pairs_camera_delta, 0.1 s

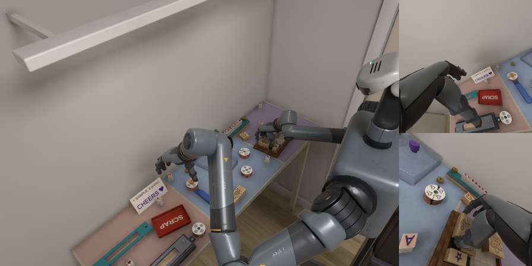R 337 43 1478, 9 74 67, -70 -43 57, 35, tips 16 11 124, 27 81 125, 6 44 64, -13 42 57. L -65 128 953, 8 75 65, 84 31 -45, 96, tips 17 13 122, 29 -106 123, 6 -107 125, -18 -107 121. Base. Camera 1077, -8 -75 -66

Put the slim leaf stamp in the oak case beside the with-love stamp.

R: position x=+0 y=+2 z=+2 grip=-15 thumb thumb_x=+2 thumb_y=+14 thumb_z=-1 index index_x=-1 index_y=-12 index_z=-1 middle middle_x=+0 middle_y=+0 middle_z=+0 ring ring_x=+0 ring_y=-1 ring_z=+0 | base forward=+0 left=+0 turn_left=+0.0
